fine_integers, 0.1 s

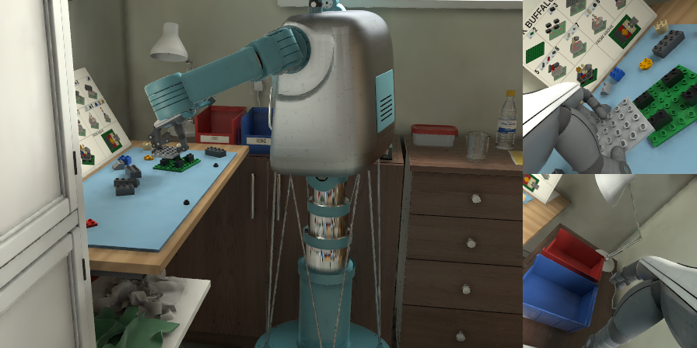R 300 -468 284, 0 0 -100, 100 0 0, 96, tips 15 -12 123, 21 106 124, 4 106 125. L 416 209 74, 0 0 -100, -99 -13 0, 30, tips 15 -16 108, 16 -78 108, 6 -45 63. Base. Camera -590 1696 557, 41 -86 -29, -90 -43 0
30020,-46751,28420,22213,22211,-26,9600,1504,-1203,12307,2121,10563,12425,405,10632,12533,41592,20902,7398,-23628,20703,86,3027,1542,-1607,10790,1607,-7770,10787,600,-4499,6294,0,0,0

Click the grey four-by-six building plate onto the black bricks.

30013,-46767,28416,22214,22215,-1,9600,1500,-1198,12309,2123,10560,12426,403,10630,12534,43682,15278,6498,-22947,21378,-25,1491,1569,-2134,10706,1683,-7251,10674,602,-4511,6294,-3,5,-1
